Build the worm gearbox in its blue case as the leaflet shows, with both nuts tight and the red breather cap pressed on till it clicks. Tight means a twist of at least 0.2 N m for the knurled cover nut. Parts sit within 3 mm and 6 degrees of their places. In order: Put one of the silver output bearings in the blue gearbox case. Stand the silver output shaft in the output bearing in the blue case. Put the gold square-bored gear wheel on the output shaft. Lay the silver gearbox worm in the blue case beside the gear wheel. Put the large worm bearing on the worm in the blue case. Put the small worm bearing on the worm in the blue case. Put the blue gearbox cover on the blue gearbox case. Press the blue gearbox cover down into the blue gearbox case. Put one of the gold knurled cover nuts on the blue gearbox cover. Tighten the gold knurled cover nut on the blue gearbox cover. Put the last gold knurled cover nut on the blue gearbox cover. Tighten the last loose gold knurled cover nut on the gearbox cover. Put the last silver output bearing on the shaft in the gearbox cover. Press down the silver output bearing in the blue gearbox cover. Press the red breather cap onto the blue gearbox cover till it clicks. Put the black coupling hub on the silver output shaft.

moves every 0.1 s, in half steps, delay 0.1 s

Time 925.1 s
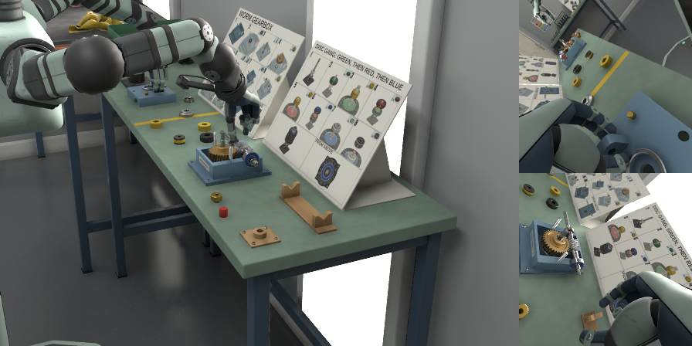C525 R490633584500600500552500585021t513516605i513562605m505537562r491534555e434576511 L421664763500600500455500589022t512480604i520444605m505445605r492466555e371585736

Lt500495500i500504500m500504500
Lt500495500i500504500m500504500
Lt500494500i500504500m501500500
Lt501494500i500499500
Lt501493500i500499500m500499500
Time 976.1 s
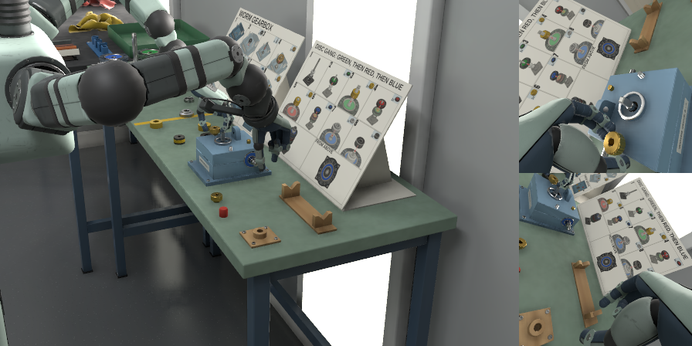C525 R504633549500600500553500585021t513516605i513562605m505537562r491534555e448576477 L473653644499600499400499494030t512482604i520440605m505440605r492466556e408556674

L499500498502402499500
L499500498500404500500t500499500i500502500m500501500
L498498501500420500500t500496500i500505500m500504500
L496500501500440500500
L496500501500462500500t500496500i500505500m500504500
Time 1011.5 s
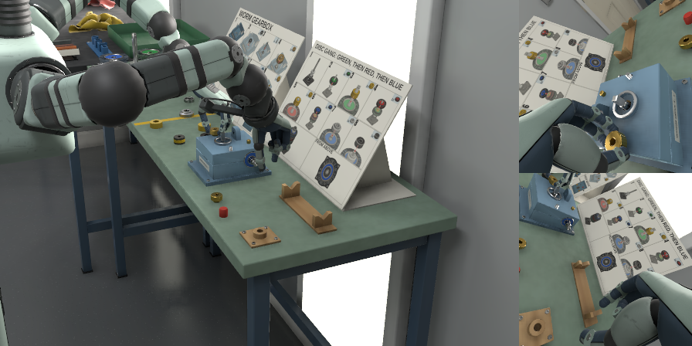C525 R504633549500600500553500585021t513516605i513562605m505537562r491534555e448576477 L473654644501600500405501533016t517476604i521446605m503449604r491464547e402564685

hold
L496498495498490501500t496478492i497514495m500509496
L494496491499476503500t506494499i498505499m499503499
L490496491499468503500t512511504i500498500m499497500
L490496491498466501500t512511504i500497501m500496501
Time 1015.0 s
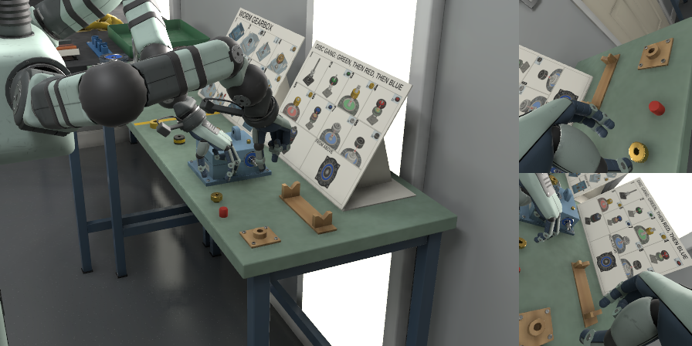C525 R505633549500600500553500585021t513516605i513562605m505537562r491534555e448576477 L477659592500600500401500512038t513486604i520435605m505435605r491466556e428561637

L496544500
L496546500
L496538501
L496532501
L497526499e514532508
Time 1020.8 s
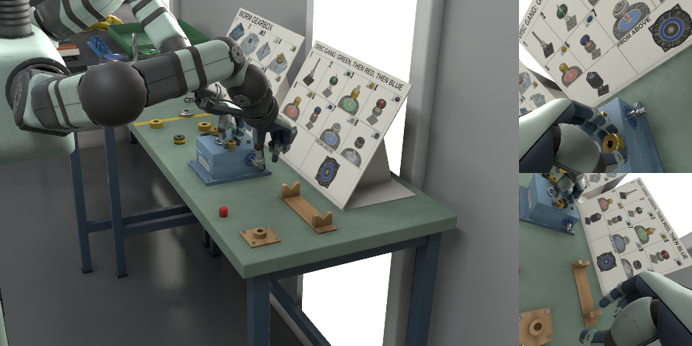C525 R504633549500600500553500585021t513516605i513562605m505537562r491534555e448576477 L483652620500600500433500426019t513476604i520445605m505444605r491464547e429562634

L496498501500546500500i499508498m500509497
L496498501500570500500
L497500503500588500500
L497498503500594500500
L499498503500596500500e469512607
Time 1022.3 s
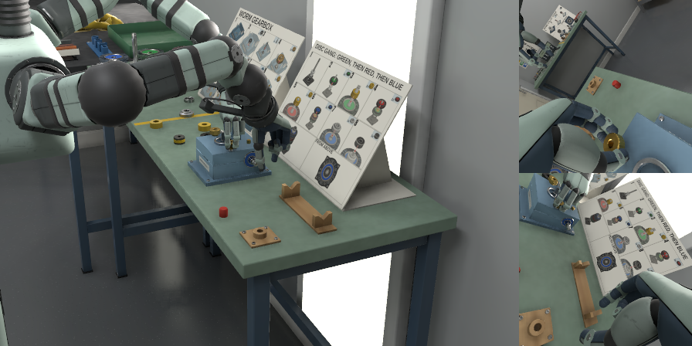C525 R504633549500600500553500585021t513516605i513562605m505537562r491534555e448576477 L483652621500600500497500600018t515476604i520446605m504445605r491464547e426570662

L498498501500598500500
L498498501503594501500t497488496i499505498m501505498
L497498499503578501500t499496499i500502499m500502499
L497498499503558501500t501501500i500499500m500501500
L497498499501538502500m499500500
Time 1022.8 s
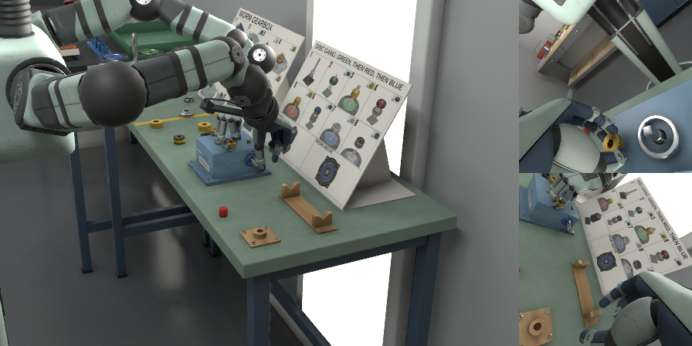C525 R505633549500600500553500585021t513516605i513562605m505537562r491534555e448576477 L483653621500600500570500571019t515477604i521446605m504444605r491464547e435580646

L496498500501522502500t500501500m500499500
Li500499500
Lt499503500i500497500m500497500
Lt499504500i500496500m500496500
Li500497500m500497500
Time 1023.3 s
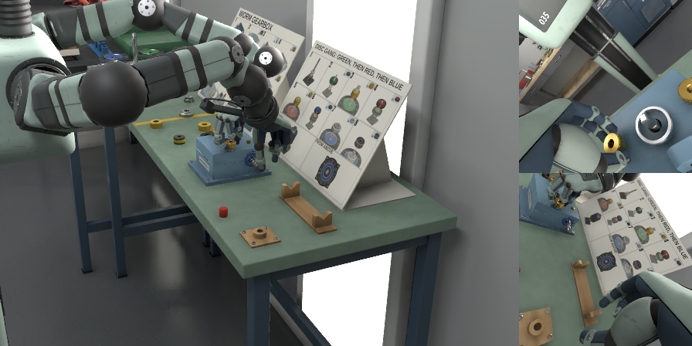C525 R505633549500600500553500585021t513516605i513562605m505537562r491534555e448576477 L483652621499600500579500561025t515480605i521443605m504442605r491464547e436582644

L498498501500496500500i500498500r500502503
L498498501499478498500t499500500m501499500r500501504
L496498501499454498500t498500500r500501504
L494498502500428500500i499499500r500501505
L494498502500410500500r500501504
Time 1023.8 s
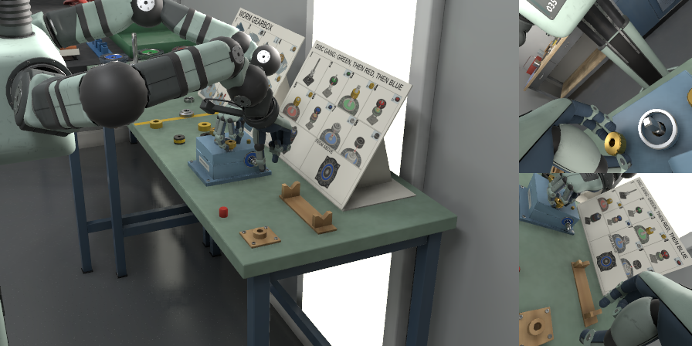C525 R505633549500600500553500585021t513516605i513562605m505537562r491534555e448576477 L483652620500600500562500578030t514482605i521440605m505439605r491465551e433577651

L496498501500402500500r500501504e458462574
L498498501499402498500
L498498501499402498500
L497498499500402500500
L497498499500402500500
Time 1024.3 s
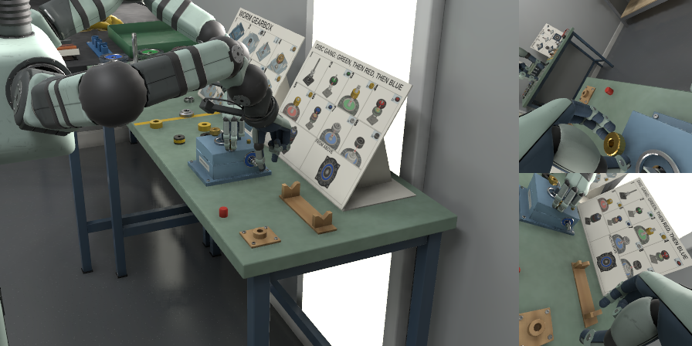C525 R504633549500600500553500585021t513516605i513562605m505537562r491534555e448576477 L483652621499600500476500597031t513482605i520439605m505439605r491466556e421567668

L498498501499402498500
L501498502499400498500
L500498500500400500500e501480480
L498500501500402500500
L498500501500402500500
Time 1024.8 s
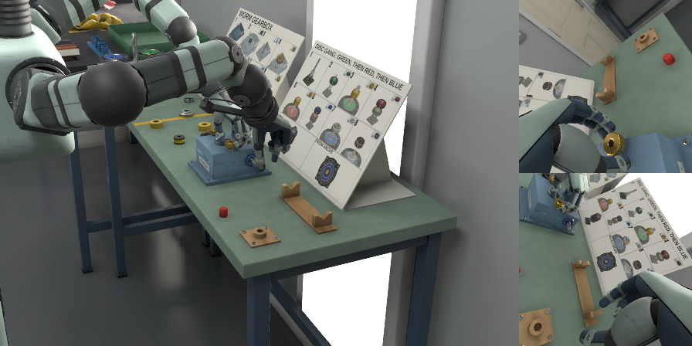C525 R504633549500600500553500585021t513516605i513562605m505537562r491534555e448576477 L483652621499600500408499539031t513482605i520439605m505439605r491466556e418561667

L498500501500400500500
L499498498502400499500
L499498498502402499500
L498500501500404500500t500498500i500502500m500501500
L496500501500418500500t500495500i500505500m500504500
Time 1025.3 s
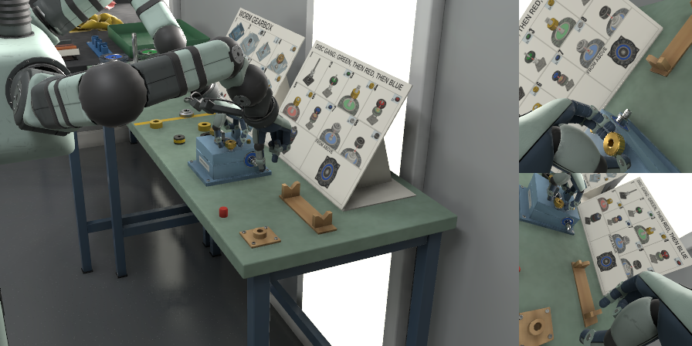C525 R505633549500600500553500585021t513516605i513562605m505537562r491534555e448576477 L483652620500600500413500451030t513482605i520439605m505439605r491466556e427560641

L496500500500440500500t500495500
L496500501500462500500t500495500i500505500m500504500
L496500501500480500500t500498500i500501500
L496500501500492500500t500494498i500503499m500502499r500500499
Lt501488496i499506498m500505498r500500497
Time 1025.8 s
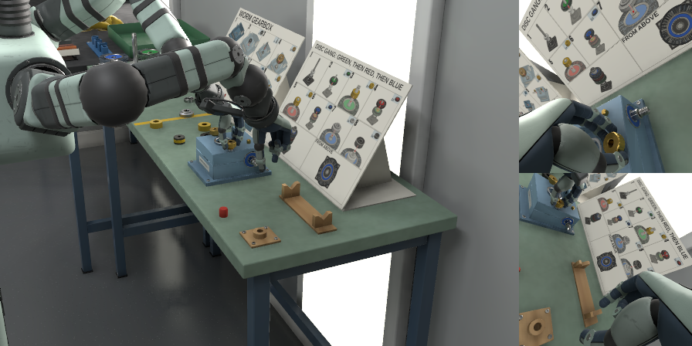C525 R505633549500600500553500585021t513516605i513562605m505537562r491534555e448576477 L483652621500600499440500420022t513478605i520443606m505443605r491466556e430563632

Lt502484494i499508497m500507497
Lt501485496i499508498
L496498501500504500500t501485496i499509498m500507498r500500498
L496498501502522499500r500500498e497498520
L498498501502546499500r500500498
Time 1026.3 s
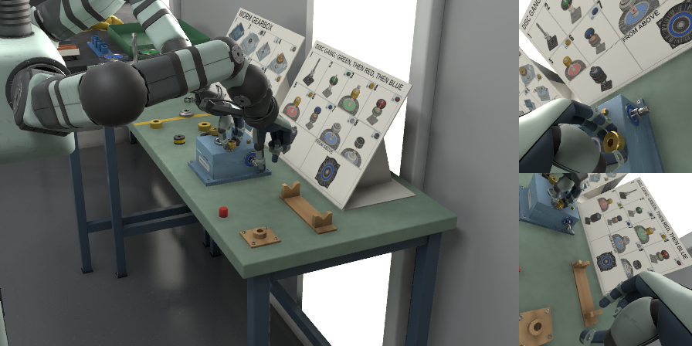C525 R505633549500600500553500585021t513516605i513562605m505537562r491534555e448576477 L483652620500600500435500424019t513476604i520444605m505444605r491466552e429563634

L499498503500572500500r500500498
L497498503498590501500
L496498501500598500500t501486496i499507498r500499498
L498498501499598498500t501484495r500499498
L498498501497598499500
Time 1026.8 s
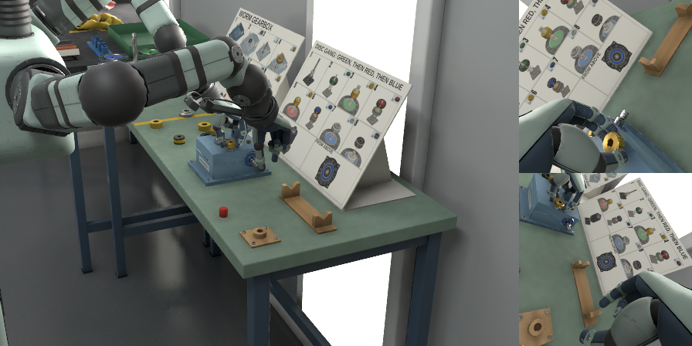C525 R504633549500600500553500585021t513516605i513562605m505537562r491534555e448576477 L483653620499600501400499494019t513476604i520445605m505444605r491465549e422559656

L498498501500600500500r500499499
L500498500500600500500r500499499e482532565
L500498500497600499500
L500498500497600499500
L500498500499600498500
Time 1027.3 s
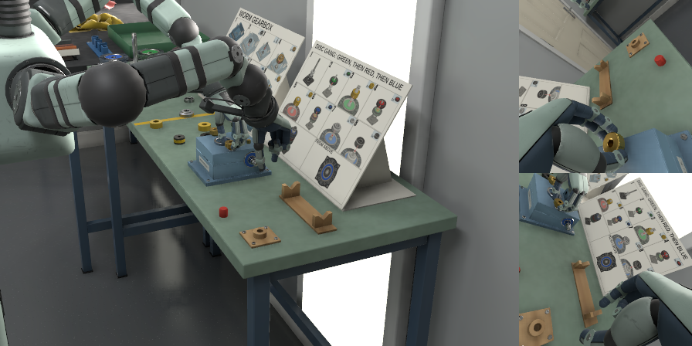C525 R504633549500600500553500585021t513516605i513562605m505537562r491534555e448576477 L483653621500600500435500576019t514476604i520445605m505445605r491464547e418565671

L500498500500600500500
L500498500500600500500
L500498500500600500500
L497498499500600500500
L497498499500600500500
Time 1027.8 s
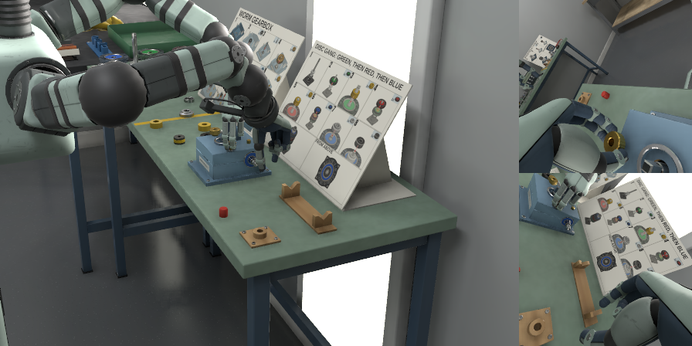C525 R505633549500600500553500585021t513516605i513562605m505537562r491534555e448576477 L483653621501600500522500597019t514476604i520444605m505445605r491464547e428572659

L497498499501596502500t499488497i499507498m500504498
L496498500503580501500t500496499i500502499m500502499
L496498500502560499500t500501500i500499500m500499500
L496498501500538500500
L496498501t500501500i500499500m500499500
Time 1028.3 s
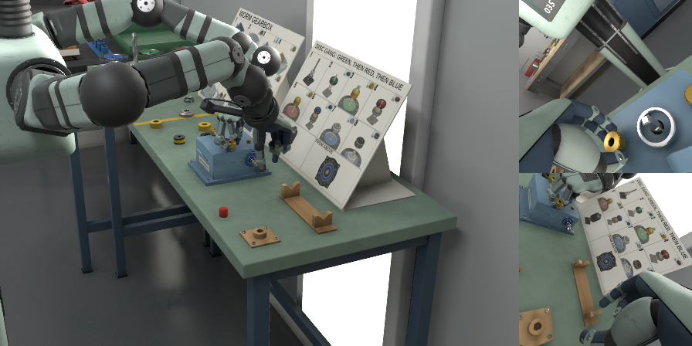C525 R505633549500600500553500585021t513516605i513562605m505537562r491534555e448576477 L484653620500600499577500564022t515478604i521443605m505444605r491464547e436582645

L496498501502486499500m500499500
L496498501502456499500t500503500i500497500m500497500
L496498501500428500500t500504500m500497500
L496498501498410501500t500503500
L496498501498402501500t499502500r500501504
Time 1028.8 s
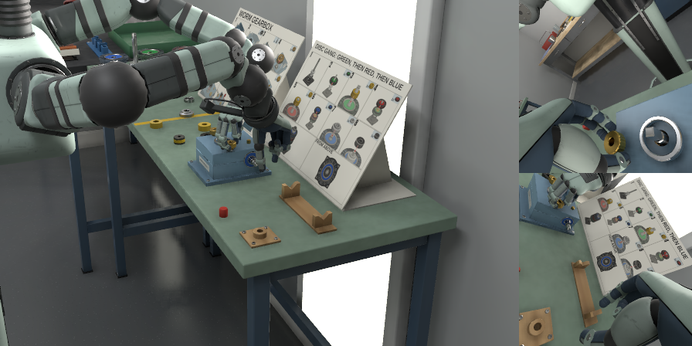C525 R505633549500600500553500585021t513516605i513562605m505537562r491534555e448576477 L484653621500600500540500592029t515481604i521440605m505440605r491464547e431575655

L496498500500402500500m500499500e454468574
L496496500499402498500t498500500i499500500r500501505
L498496501499402498500t499500500r500501504
L498498501500402500500r500501504
L500498500500402500500
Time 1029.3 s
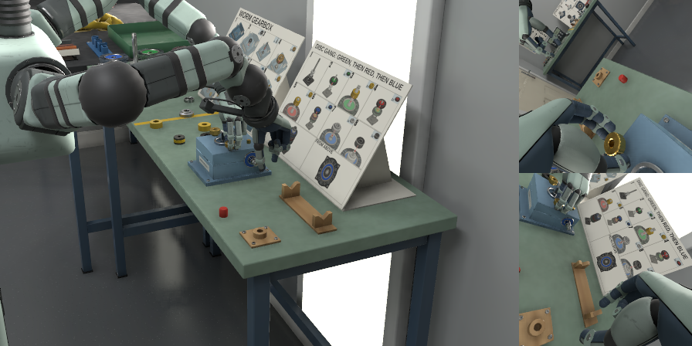C525 R504633549500600500553500585021t513516605i513562605m505537562r491534555e448576477 L483653621499600500450499587030t513482604i520439605m505440605r492466554e419567671

L500498500500402500500
L498500501500400500500
L498500501499400498500
L498498501501402497500e526480434
L498498501500402500500
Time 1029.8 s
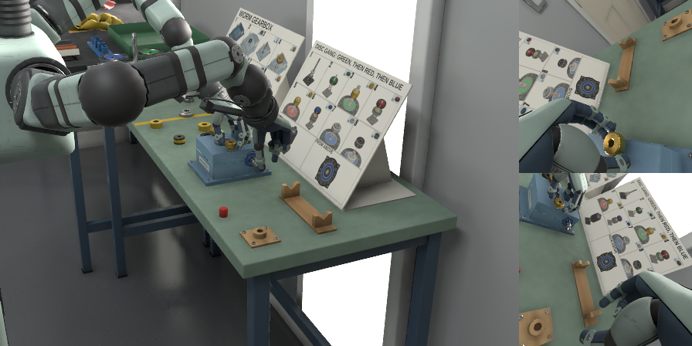C525 R504633549500600500553500585021t513516605i513562605m505537562r491534555e448576477 L483653621500600500401500513030t513482604i520439605m505439605r491466555e420560663

L498498501500400500500
L500500500500400500500
L499500498502404499500t500499500i500502500m500501500
L497500499500420500500t500495500i500505500m500504500
L496500500500440500500i500505500
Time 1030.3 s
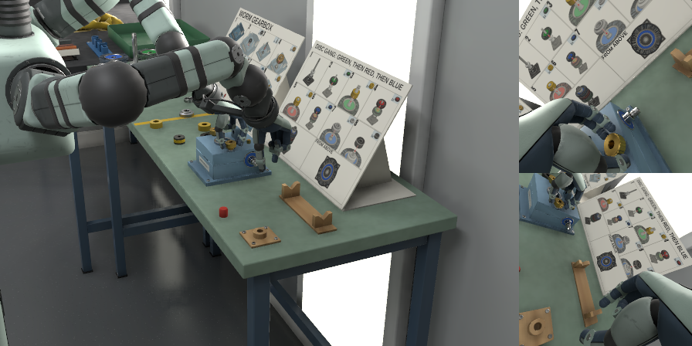C525 R505633549500600500553500585021t513516605i513562605m505537562r491534555e448576477 L484652620500600500426500433027t513480604i520441605m505441605r491466555e428562638

L494500502501462502500i500505500m500504500
L496500501501478502500t499500500i500502500
L496500501500490500500t500494499i500503499m500502499
Lt501487497i499506498m500504498r500500498
Lt502483495i499508498m500506498
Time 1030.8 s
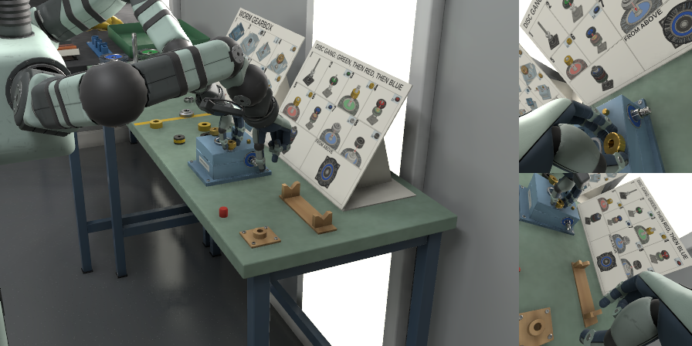C525 R505633549500600500553500585021t513516605i513562605m505537562r491534555e448576477 L483652621500600500441500420020t513477604i520445605m505444604r491466554e430564632

Li499508498r500500497
L498498501500504500500t502484495i499509497m499508498
L499498503500524500500i499510497r500500498
L497498503500548500500r500500498e490486545
L497498503500572500500i498508498r500500498
L499500503500590500500
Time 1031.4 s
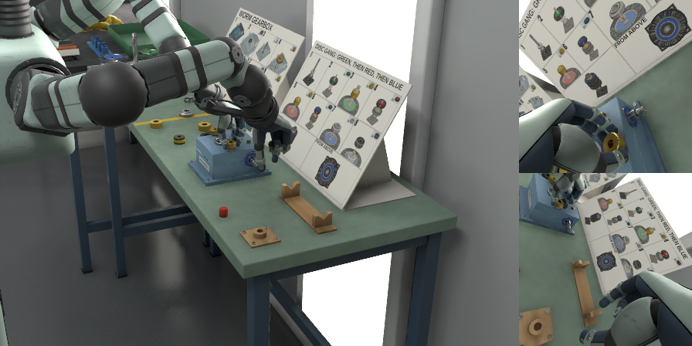C525 R505633549500600500553500585021t513516605i513562605m505537562r491534555e448576477 L483652620499600500423500437018t514477604i521446605m504445605r492466551e427561641

L497498503499598498500t499484495r500499498
L496498501497598499500
L498500501498600501500e467518603
L498498501500600500500i499509497m501505498r500499498
L498498501499600498500
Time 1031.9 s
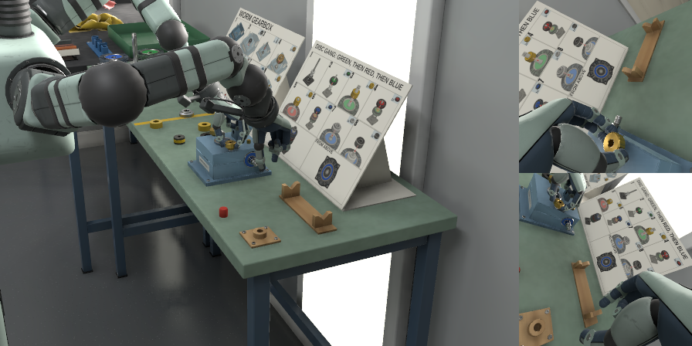C525 R504633549500600500553500585021t513516605i513562605m505537562r491534555e448576477 L483653621499600501402499522018t514477604i520445605m504446605r491465549e418561666

L500498500499600498500
L500498500497600499500
L498498501498600501500
L498498501500600500500t498484495r500499500
L498498501500600500500
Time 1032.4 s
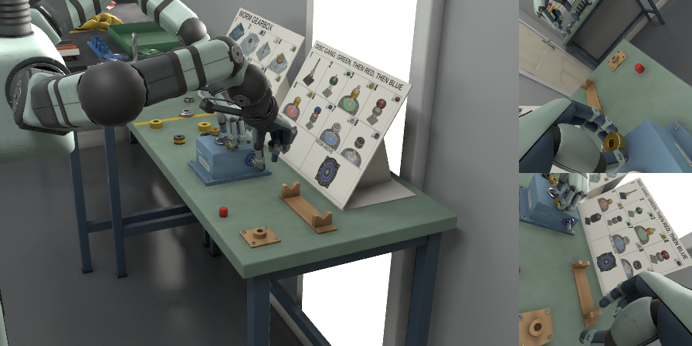C525 R504633549500600500553500585021t513516605i513562605m505537562r491534555e448576477 L483653621500600500459500591019t514477604i520445605m505445605r491465547e421568668

L498498501500600500500
L498498501500600500500
L498500501500600500500
L498500501500596500500t499488496i499507498m500505498
L498498501500580500500t500496499i500502499m500502499
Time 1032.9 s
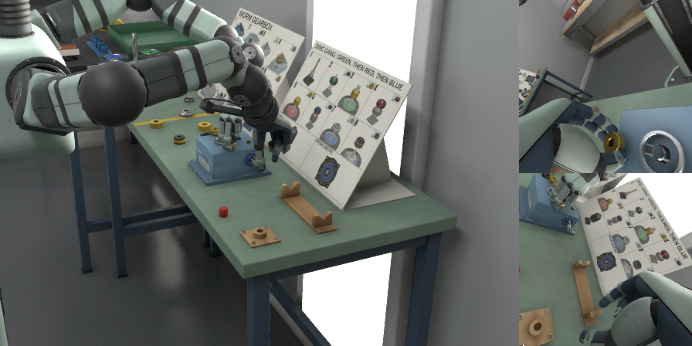C525 R505633549500600500553500585021t513516605i513562605m505537562r491534555e448576477 L483653621500600500548500588019t513476604i520445605m505445605r491464547e433577651

L497498499502560499500t500501500i500499500m500500499
L497498499502538499500m500499500
Lt500501500
L496498501500486500500t500501500i500499500m500499500
L494500502500456500500t500503500i500498500m500497500
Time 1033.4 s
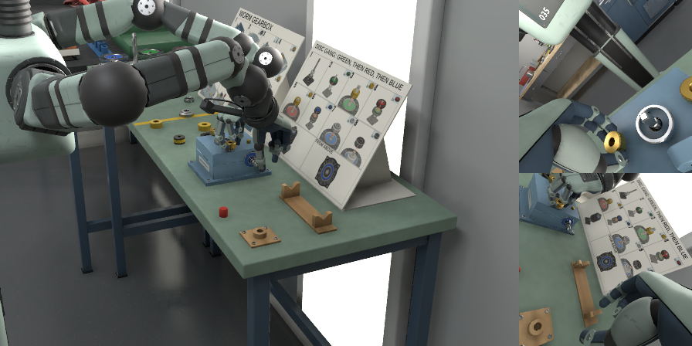C525 R505633549500600500553500585021t513516605i513562605m505537562r491534555e448576477 L484653620500600500577500564022t514478604i520443605m505444605r491464547e435581645

L497500503500428500500t500504500i500496500m500496500
L496498501500410500500t500503500
L496496501498402501500r500501504e459464576
L496496500498402501500t499500500r500502505
L498498501499402498500r500502506e455478567
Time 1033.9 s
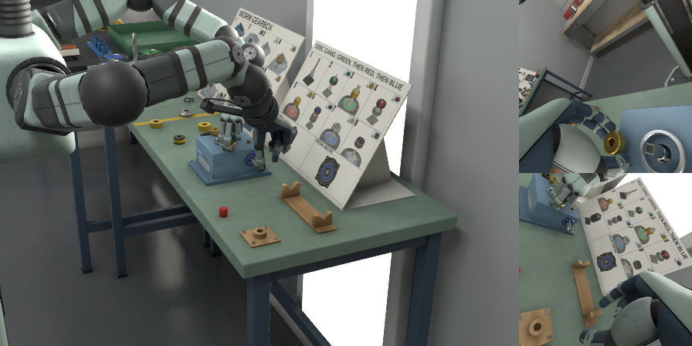C525 R504633549500600500553500585021t513516605i513562605m505537562r491534555e448576477 L483653621499600500513500599030t513482604i520439605m505440605r492465549e426571663

L498498501501402497500r500501504
L498498501500402500500r500500503
L498498501500402500500r500500502
L498498501499402498500
L498498501499402498500e500482483
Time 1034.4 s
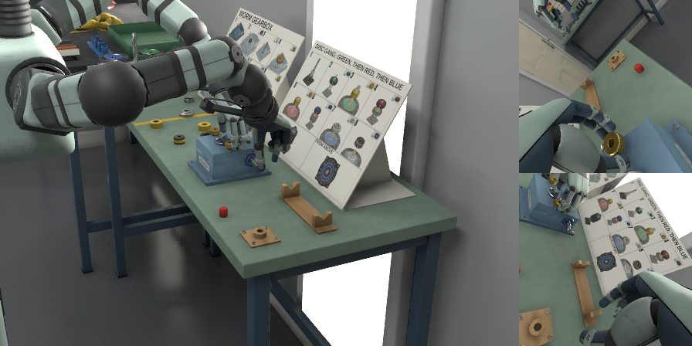C525 R504633549500600500553500585021t513516605i513562605m505537562r491534555e448576477 L483653621499600500429499570030t513482604i520439605m505440605r492466555e417565671

L500498500500400500500
L500500500500400500500
L499498498500402500500
L497500499500402500500
L498500501502400499500e540510394
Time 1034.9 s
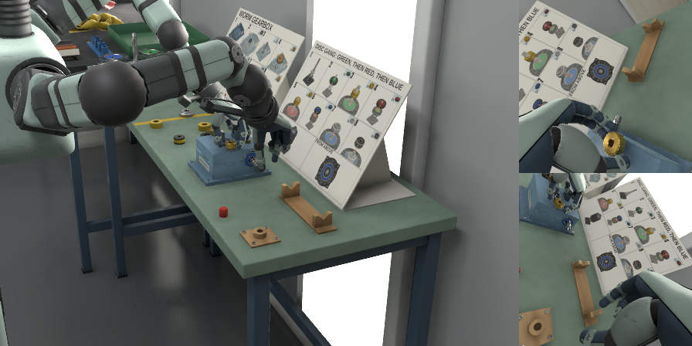C525 R505633549500600500553500585021t513516605i513562605m505537562r491534555e448576477 L483653621499600499401499486030t513482604i520439605m505440605r492466555e424559653

L498498501502402499500t500499500i499502500m500501500
L498498501500420500500t500496500i499506500m500504500
L496500501500440500500t500496500
L496502501500462500500t500496500i500506500m500504500
L496500501500478500500t500501500i500501500
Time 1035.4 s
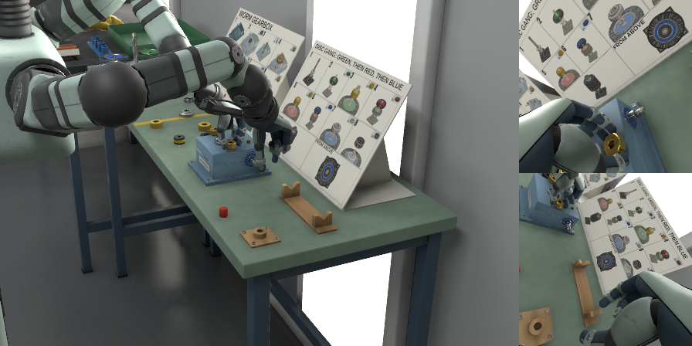C525 R505633549500600500553500585021t513516605i513562605m505537562r491534555e448576477 L483653621500600500435500424023t512479604i520444606m505443605r492466555e430564634

Lt501494499i500503499e503502480
Lt502487497i499506498m500504498r500500497
Lt502483495i499508497m500506497
L498498501500500500500
L498498501t502484495i499510497m500507498r500500498
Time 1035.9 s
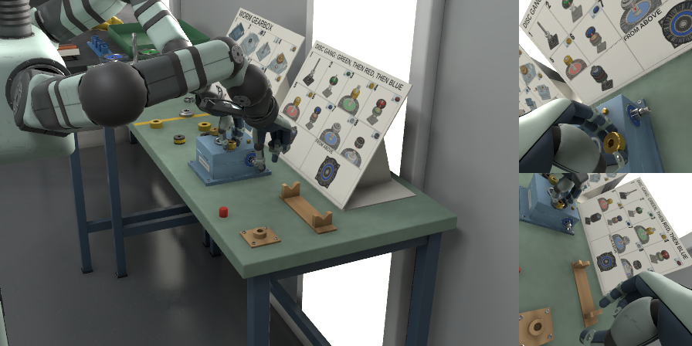C525 R504633549500600500553500585021t513516605i513562605m505537562r491534555e448576477 L483653621500600500440500420019t512477604i520445605m505445604r492466552e430565633

L498498501500504500500t501489497i499507498m500505499r500500498
L498498501500524500500r500500498
L498498501500546500500r500500498
L498498501500572500500i499507499r500500498
L498498501500590500500
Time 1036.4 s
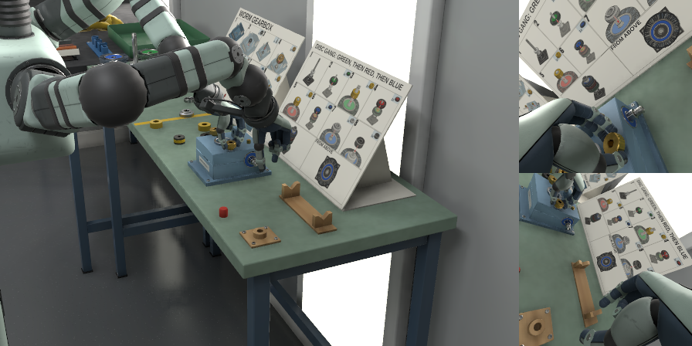C525 R504633549500600500553500585021t513516605i513562605m505537562r491534555e448576477 L483653621499600500417500444019t512477604i520445605m505445605r492466549e427561641

L498498501499596498500t502489497r500499498
L498498501497598499500t502488497i499507498
L498498501498600501500t501486497
L498498501500600500500t501485496i499508497m500505498r500499499
L498498501499600498500t500483495i499509497
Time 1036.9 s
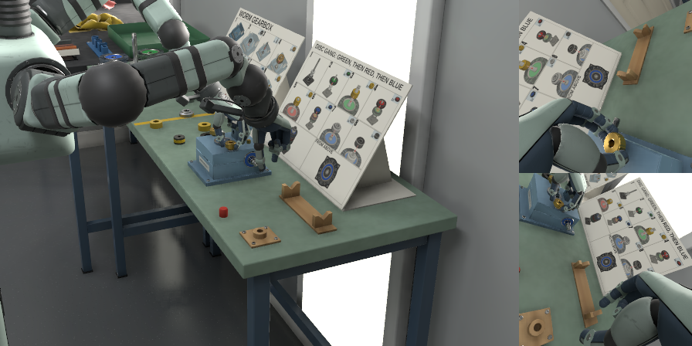C525 R504633549500600500553500585021t513516605i513562605m505537562r491534555e448576477 L483653621499600500405499531019t514477604i520446605m505446605r492465547e418561665

L498498501499600498500
L498498501500600500500
L498498501500600500500
L498498501500600500500
L498498501500600500500
